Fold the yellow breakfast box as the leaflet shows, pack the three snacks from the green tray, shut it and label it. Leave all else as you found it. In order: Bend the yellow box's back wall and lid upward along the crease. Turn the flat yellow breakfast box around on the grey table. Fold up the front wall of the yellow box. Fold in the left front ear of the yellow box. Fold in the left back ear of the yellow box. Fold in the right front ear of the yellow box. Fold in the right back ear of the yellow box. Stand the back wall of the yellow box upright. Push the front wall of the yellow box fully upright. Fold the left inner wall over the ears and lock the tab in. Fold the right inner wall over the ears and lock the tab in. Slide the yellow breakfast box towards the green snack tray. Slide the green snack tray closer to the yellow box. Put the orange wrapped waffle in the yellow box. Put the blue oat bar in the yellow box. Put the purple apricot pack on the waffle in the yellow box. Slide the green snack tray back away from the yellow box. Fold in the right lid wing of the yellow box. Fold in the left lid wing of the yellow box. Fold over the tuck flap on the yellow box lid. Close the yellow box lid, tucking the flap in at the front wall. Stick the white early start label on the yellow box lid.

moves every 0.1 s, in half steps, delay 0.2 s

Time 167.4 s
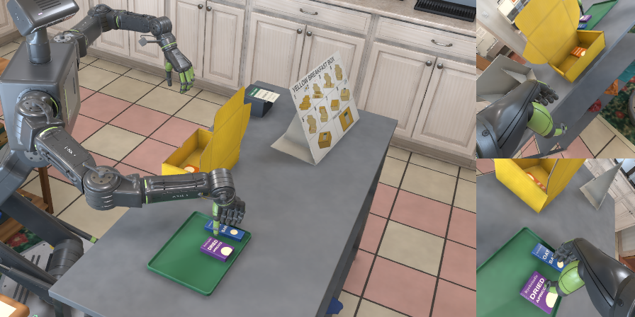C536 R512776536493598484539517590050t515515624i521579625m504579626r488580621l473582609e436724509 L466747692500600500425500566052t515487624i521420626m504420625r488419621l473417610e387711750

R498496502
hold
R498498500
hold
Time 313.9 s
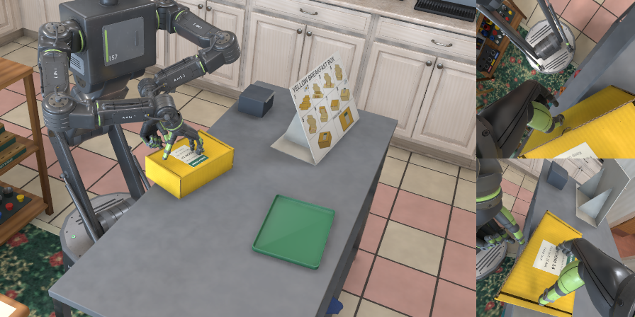C536 R473765610489599495573512567096t515488623i521606624m498611624r487607621l472605602e392712575 L462779636556568453552427456009t515470624i515436625m507457574r490460566l479461559e507696672

R484490507502494508500m505492503
R505476476500504508500m506490503e512478497
R519476441495514510500m505494501
R516490427493516510500m501500499
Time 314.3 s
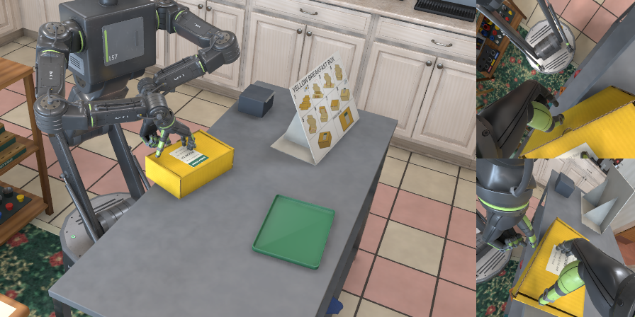C536 R469764612488599497571511570096t515488623i521606624m502607626r488607621l472605602e389713575 L462779636556568453552427456008t515470624i515436625m507457574r490460566l479461559e507696672

R509504436494514508500
R504516456494508508500m499502499
R499526474494504506500
R488530491494498504500
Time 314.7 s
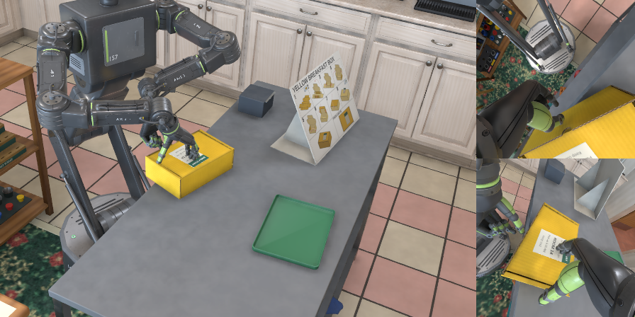C536 R472763598482598495577518561096t515488623i521606624m504605626r488607621l472605602e390709574 L462779636556568453552427456008t515470624i515436625m507457574r490460566l479461559e507696672

R472530509496494504500m497500501
R459528522500490504500m497499502
R452528530502488504500m499497503
R448526537504486504500m502495504
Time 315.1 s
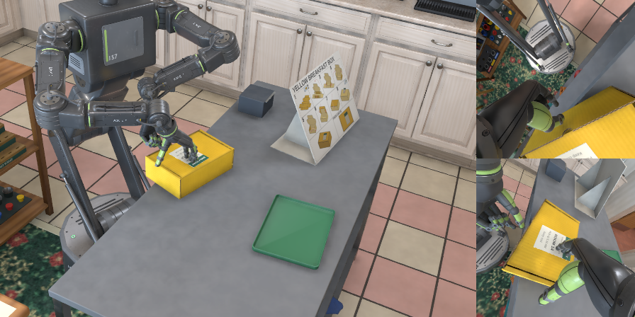C536 R469765598486599493576515564096t515488623i521606624m500610623r488607621l472605602e387711574 L462779636556568452552427456008t515470624i515436625m507457574r490460566l479461559e507696672

R446524541504484506500m503493504e474506499
R456516538502486506500m504491504
R476502529502490506500m505489504
R491480512504494506500m506489504
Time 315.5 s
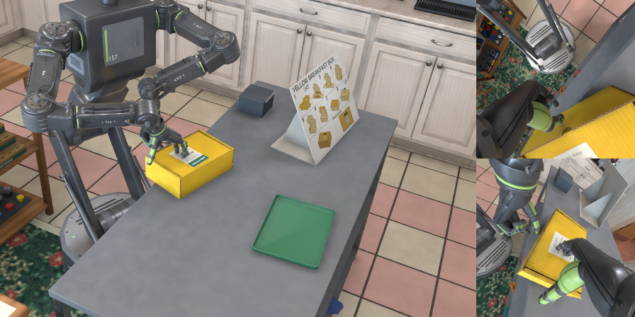C536 R461766604491599496571509570096t515488623i521606624m499612624r487606622l472605602e379712573 L462779636556568453552427456008t515470624i515436625m507457574r490460566l479461559e507696672

R493452490502498506500m505491502
R484438465m503500499 L504498498
R473444443m500504498 L513498489
R468454428m499505498 L519498481
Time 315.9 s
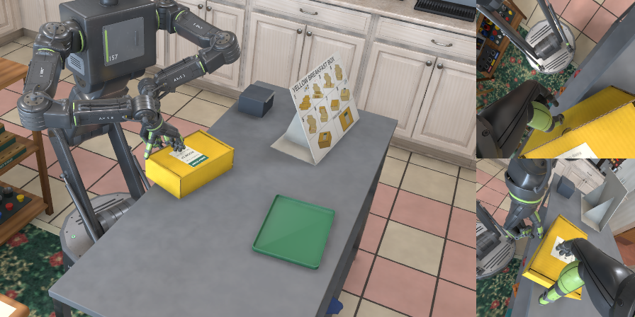C536 R459758602489599498569510571096t515488623i521606624m505601627r488607621l472605602e377708572 L462779635556568453552427456008t515470624i515436625m507457574r490460566l479461559e507696672

R468456422m499503499 L521498477
R468458422e476476497 L523498477
R470460424e480474497 L525498477t499502500
R475466439 L525498477t499503500e502492502
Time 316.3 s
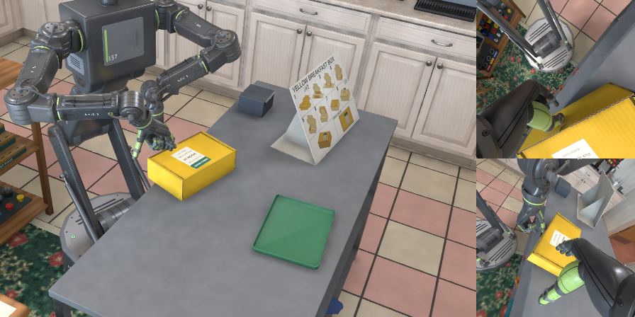C536 R452748585488599498569509572096t515488623i521606624m504606625r488607621l472605602e370704571 L467779631556568453552427456006t515468624i515436625m507457574r490460566l479461559e508695673

R486482469498500502500 L523498477t499504501
L517498483
L510500495
Lt500503501
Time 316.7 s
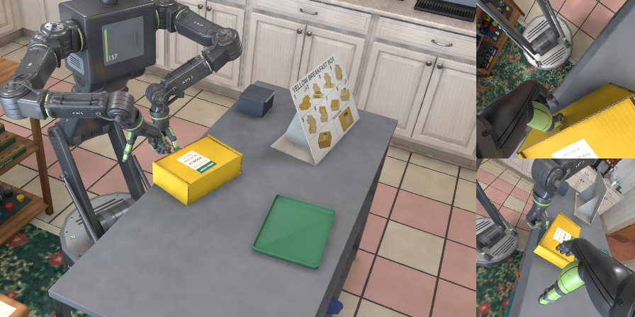C536 R449744577488599497569510572096t515488623i521606624m504606625r488607621l472605602e368701571 L471779626556568453552427455008t515469624i515436625m507457574r490460566l479461559e509694674

L500498502
hold
L493492516t500514500i500489500
L482478541t500529498i500478500
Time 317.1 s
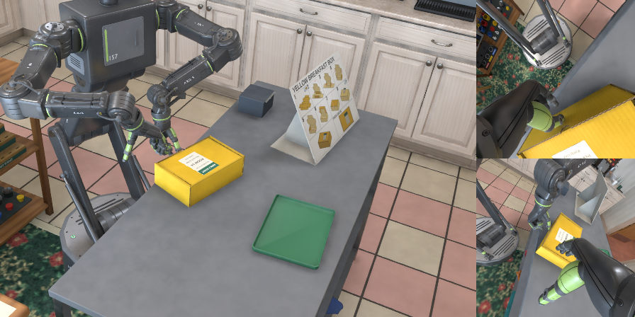C536 R449744577488599497569510572096t515488623i521606624m504606625r488607621l472605602e368701571 L472779626556568453552427456009t515471625i515436625m507457574r490460566l479461559e509694674

L483460563t500534499i499468500
L504444574t500529498i500469498
L526432575500498500500t500516499
L536430574500494500500
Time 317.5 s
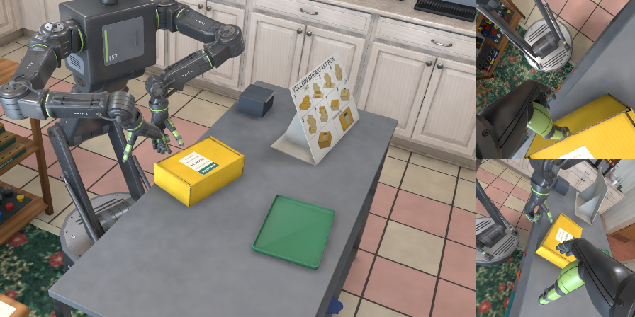C536 R449744577488599497569510572096t515488623i521606624m504606625r488607621l472605602e368701571 L470771637556568452552427456061t515506624i514403625m507457574r490460566l479461559e513689678

L540434570500488500500
L545438564502476500500t500501500i500499500
L547446559502468500500e526458573
L547454551500464498500
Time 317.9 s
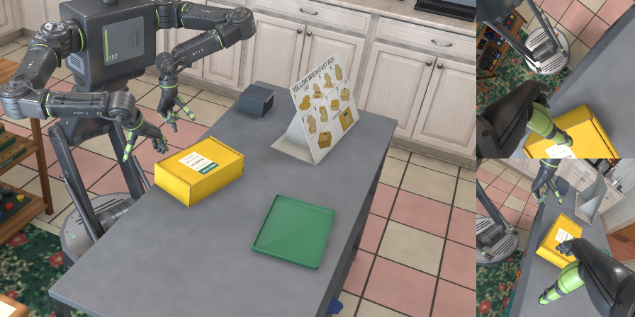C536 R449744577488599497569510572096t515488623i521606624m504606625r488607621l472605602e368701571 L478757652559568458556427461071t515512623i515394623m507457574r490460566l479461559e521679694

R500496502 L548458547500462498500
L548460545500462500500
L538470536500468500500
L519484519
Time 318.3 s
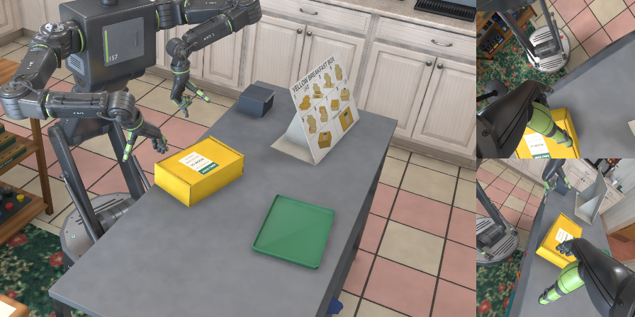C536 R449744577488599497569510571096t515488623i521606624m504606625r488607621l472605602e368701571 L489748663569568475564427477072t515512623i515394624m507457574r490460566l479461559e525673710

hold
L500498500
hold
hold
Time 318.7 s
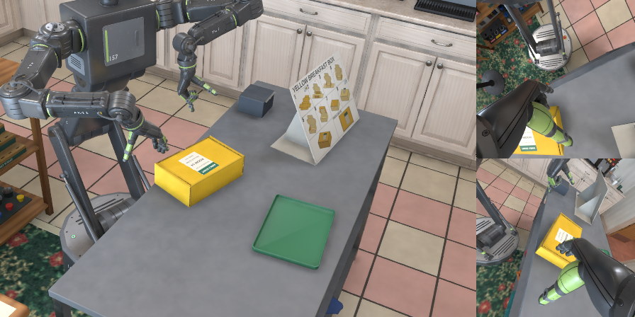C536 R449744577488599497569510572096t515488623i521606624m504606625r488607621l472605602e369701571 L491746665570568480566427482072t515512623i515394624m507457574r490460566l479461559e526672714

hold
hold
hold
hold
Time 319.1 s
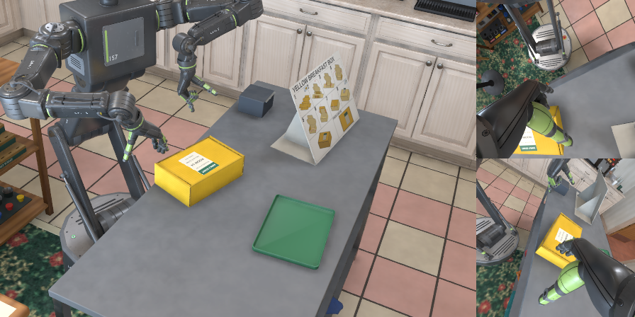C536 R449744577488599497569510572096t515488623i521606624m504606625r488607621l472605602e369701571 L491746665570568480566427482072t515512623i515394624m507457574r490460566l479461559e526672714

hold
hold
hold
hold
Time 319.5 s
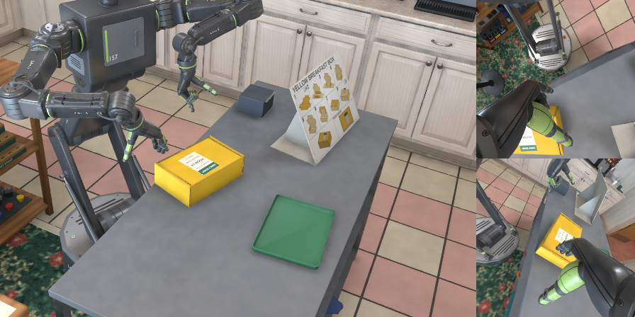C536 R449744577488599497569510572096t515488623i521606624m504606625r488607621l472605602e369701571 L491746665570568480566427482072t515512623i515394624m507457574r490460566l479461559e526672713

done
